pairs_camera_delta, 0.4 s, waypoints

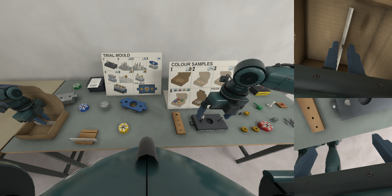R 282 77 420, 1 70 71, 100 0 -1, 110. L -578 128 556, -1 69 72, -2 -72 69, 18. Base. Head 0 46. Camera 533, 0 -70 -72

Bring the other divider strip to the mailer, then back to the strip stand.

L: position x=+1 y=-40 z=-47 | base forward=+0 left=+0 turn_left=+0.0
